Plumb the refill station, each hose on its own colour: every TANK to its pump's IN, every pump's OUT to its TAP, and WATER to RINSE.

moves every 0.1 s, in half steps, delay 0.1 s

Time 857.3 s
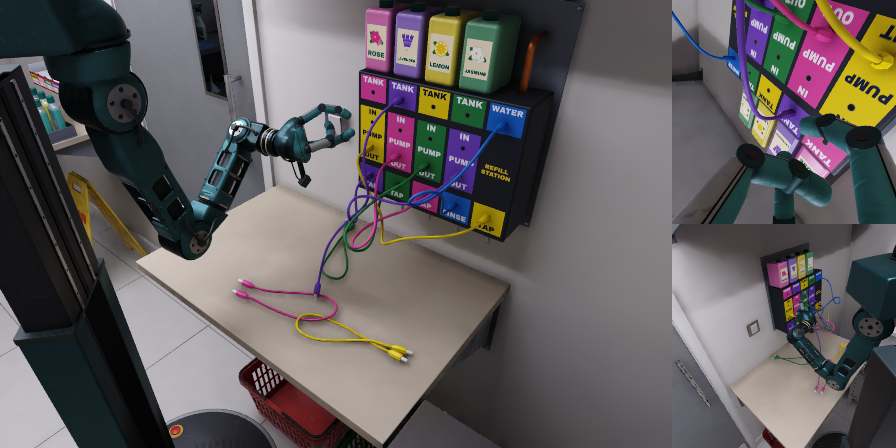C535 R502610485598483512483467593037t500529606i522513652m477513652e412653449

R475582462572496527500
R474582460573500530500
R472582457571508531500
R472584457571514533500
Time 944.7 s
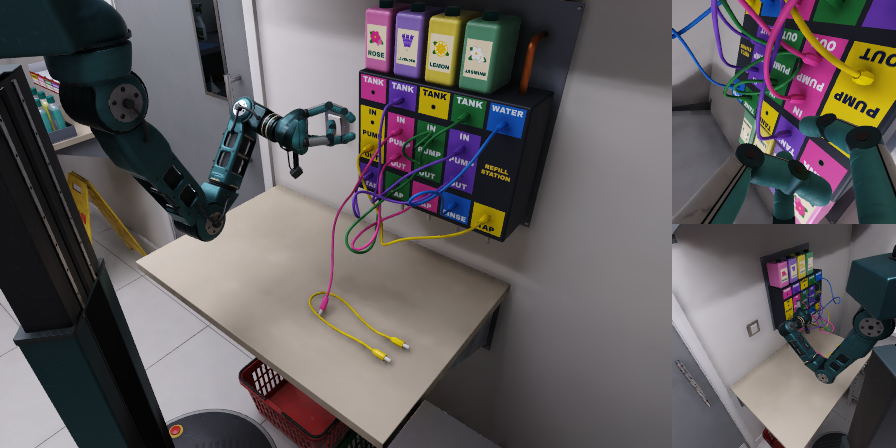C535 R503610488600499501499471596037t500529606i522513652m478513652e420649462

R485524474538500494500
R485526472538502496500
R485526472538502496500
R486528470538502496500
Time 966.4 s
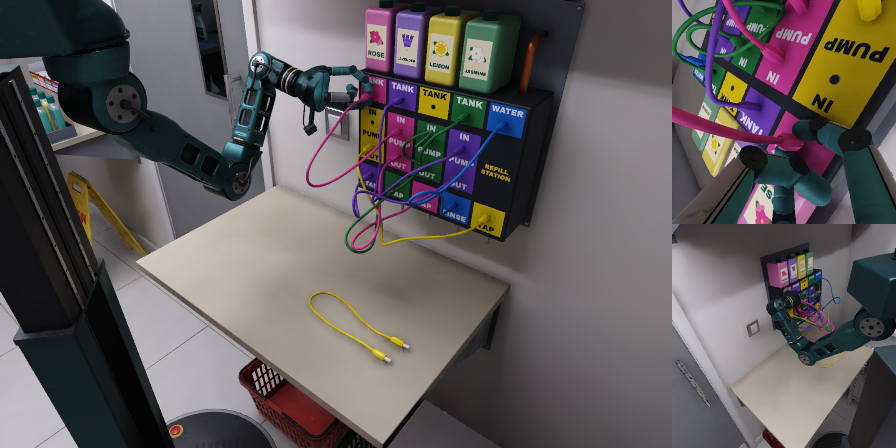C535 R515594504598518506495494600022t500529606i516509651m490506647e434633483

hold
hold
hold
hold
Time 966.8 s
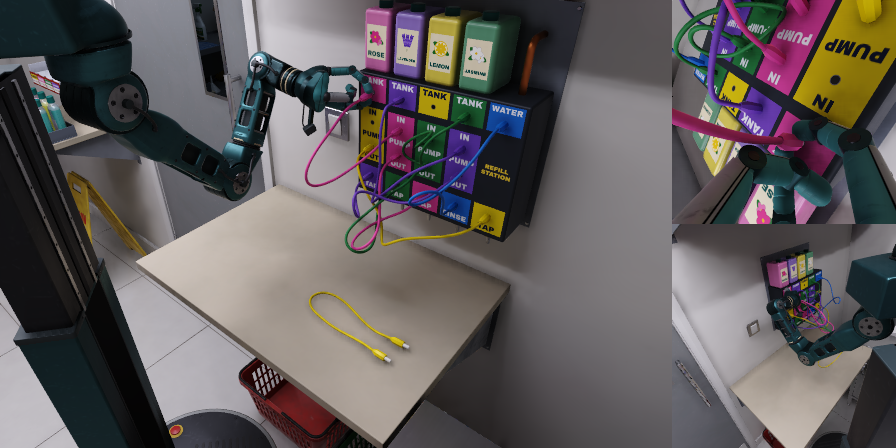C535 R515594503598518506495494600023t500529606i516509651m490506647e434633483

R502496500493496505500
R502496500486492507500
R504494501483490511500
R506496501486490509500
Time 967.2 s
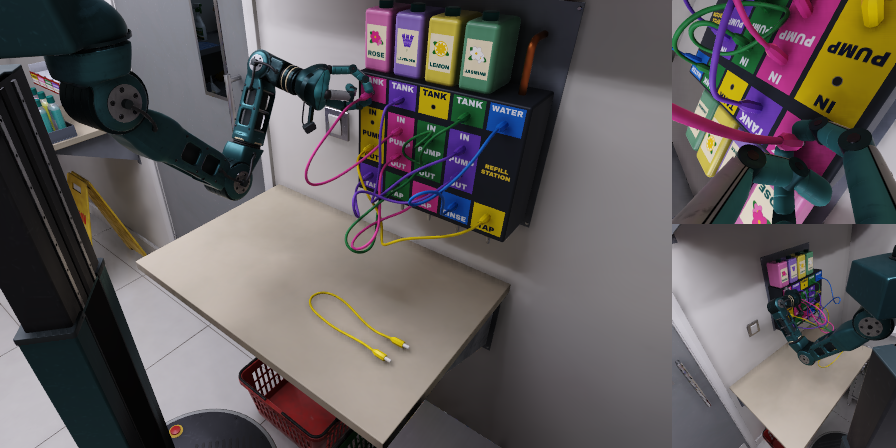C535 R515593503597523508491501600022t500529606i516509651m490506647e435633483

R507498504491494506500
R507500508
R508500510
R510502512
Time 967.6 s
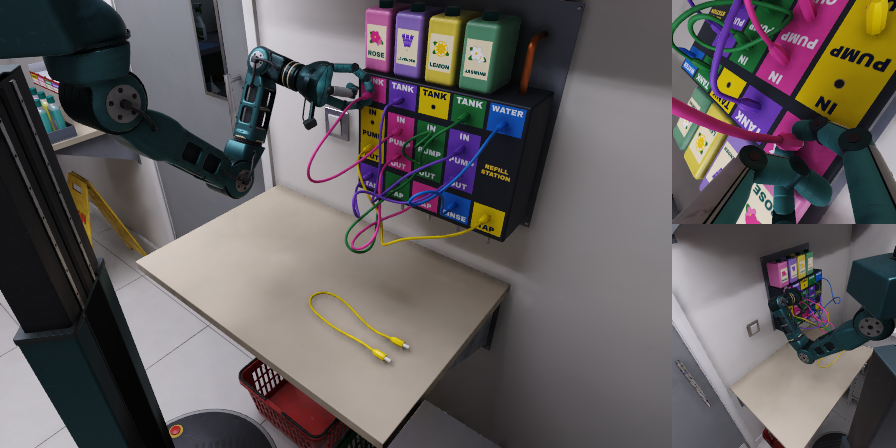C535 R515593503596526510488505599022t500529606i516509651m490506647e436632483

R510502512500498500500
hold
R508502510
hold
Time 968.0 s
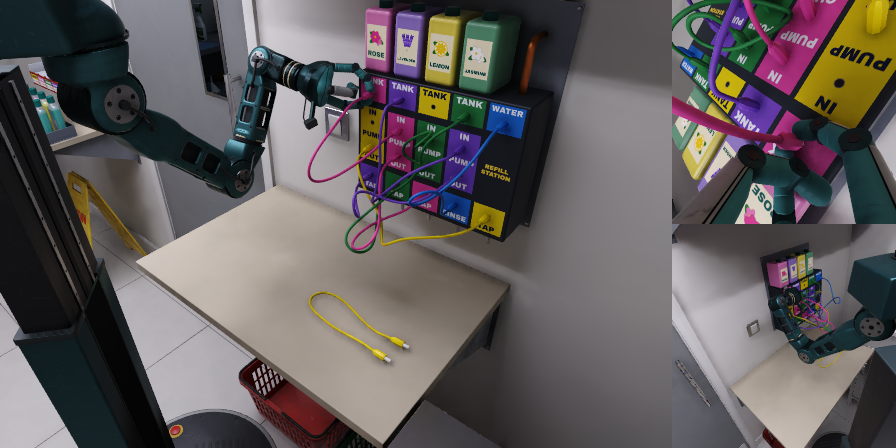C535 R516593504596526510488505599022t500529606i516509651m491505646e436632483

hold
R511502515
R513504517
R514504519
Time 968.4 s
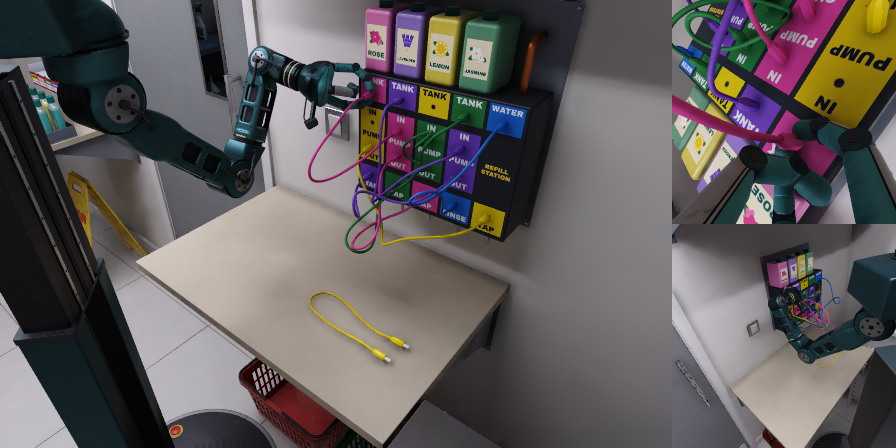C535 R516593504596526510488505599022t500529606i516509651m491505646e437631484

R513504517
R513504517
R511504515
R506502509
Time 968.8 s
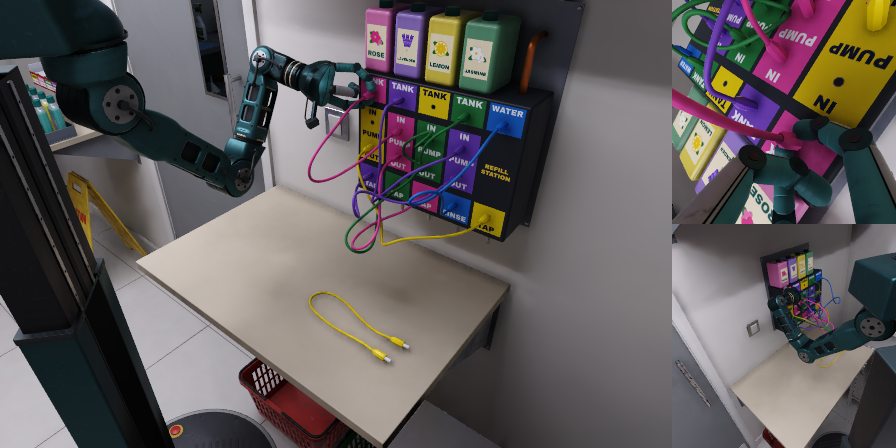C535 R517593504596526510488505599022t500529606i516509651m491505646e437631484

R501500504
R500500502
hold
hold
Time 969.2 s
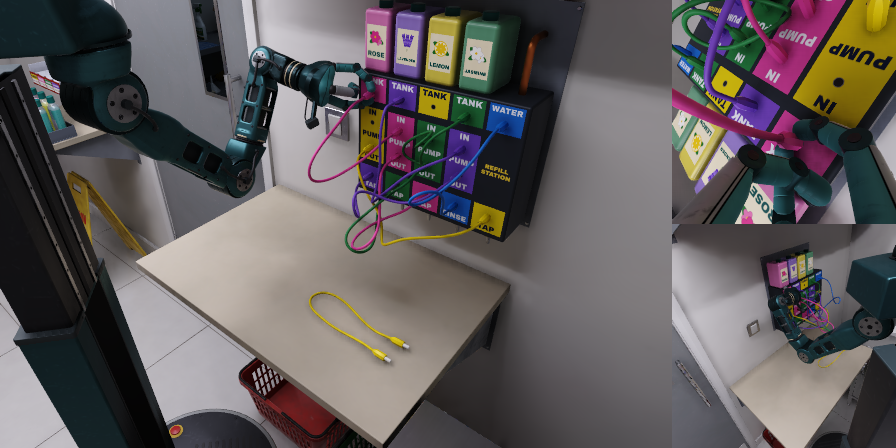C535 R516593504596526511487505599022t500529606i516509651m491505646e437632483

hold
Ri493496496m502499498
Ri510506500m487507500
Ri513507499m489506498
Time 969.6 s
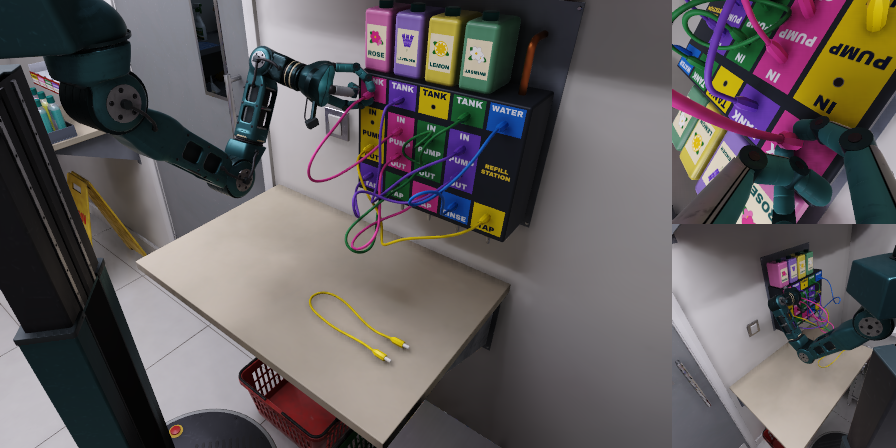C535 R516593504596526511487505599026t500529606i518510651m488507646e436632483

Ri513507498m489507497
Ri504502500m484509501
Ri496498501m483510506
Ri493496501m489506507
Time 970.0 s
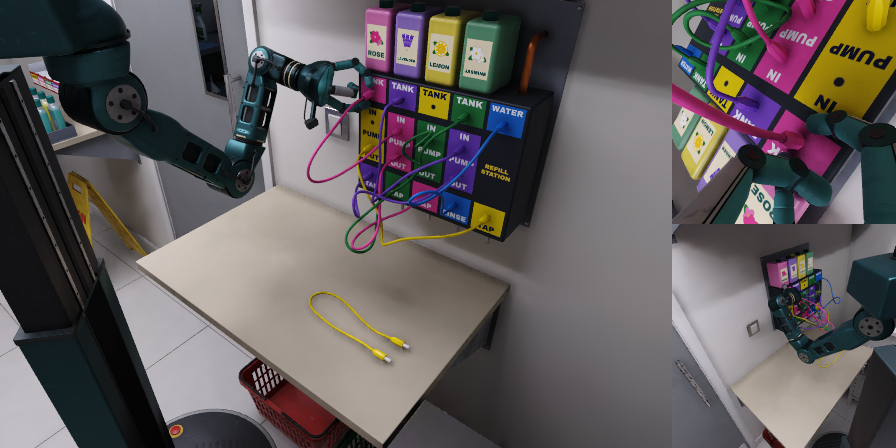C535 R516593504596526511488505599040t500529606i527516650m479512643e436632483

Rm499501505
Ri496498500m509495503
Rm511494502
Rm511493502
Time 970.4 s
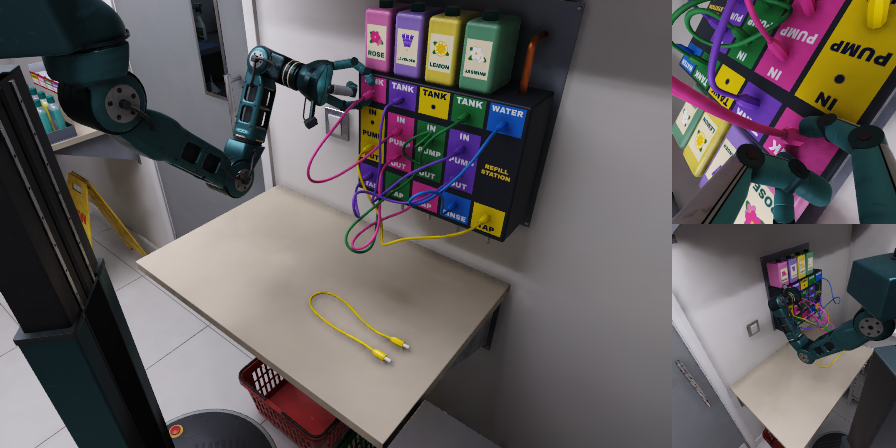C535 R516592504596526511487505599032t500529606i522512651m484509648e436632483

R507506504m510494500
R504502501500502502500m504498499
R499502496m496502497
R494502489m489507498
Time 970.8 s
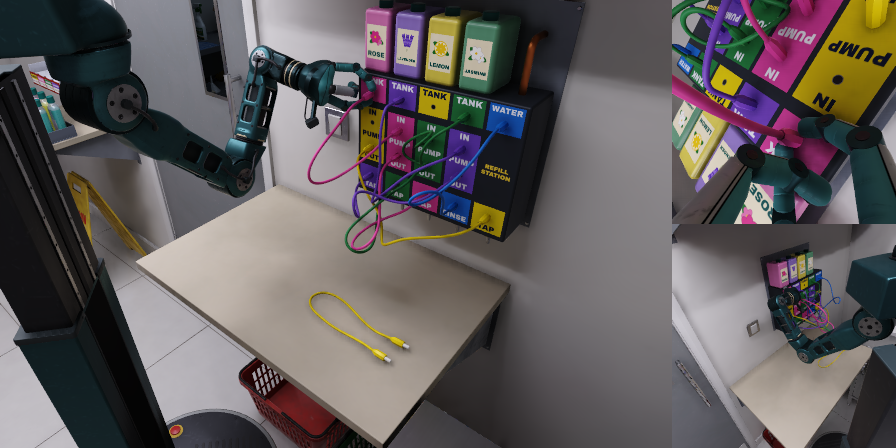C535 R516593505596526511488505599026t500529606i521512651m490506649e437631484

R491502484498500500500m489506498
R487500483500500500500i500500501m492504501
R487500485505504497500m501500504
R488502489509508494500m506496503
